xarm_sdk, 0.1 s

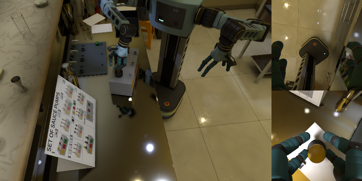R 563 -119 223, 40 -17 -90, -40 -92 0, 21, tips 18 -19 131, 19 19 131, -19 21 132, -19 -22 132. L 424 380 337, -1 0 -100, 73 -69 0, 112, tips 19 66 131, 19 -66 131, -19 -66 131, -19 66 131. Base. Camera 1162 379 1000, -52 -31 -80, -51 86 0
right.set_servo_cartesian([562.5, -118.6, 223.5, 179.8, -25.8, -23.2])
right.set_gripper_position(162)
right.move_thumb(18.2, -18.6, 131.1)
right.move_index(18.6, 18.8, 130.9)
right.move_middle(-18.6, 21.4, 131.6)
right.move_ring(-18.6, -21.7, 131.7)
left.set_servo_cartesian([423.5, 380.0, 336.7, -179.8, 0.3, 46.5])
left.set_gripper_position(850)
left.move_thumb(18.6, 66.1, 131.0)
left.move_index(18.6, -66.1, 131.1)
left.move_middle(-18.6, -66.1, 131.1)
left.move_ring(-18.6, 66.1, 131.0)
base.move(0.0, 0.0, 0.0)

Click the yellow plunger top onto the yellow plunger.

right.set_servo_cartesian([561.8, -118.8, 232.0, 179.9, -25.9, -23.2])
right.move_thumb(18.3, -19.3, 131.0)
right.move_index(18.6, 19.5, 131.4)
right.move_middle(-18.6, -14.7, 113.5)
right.move_ring(-18.6, 16.3, 111.6)
left.set_servo_cartesian([422.3, 380.3, 337.2, -179.9, 0.3, 46.5])
base.move(0.0, -0.2, 0.0)
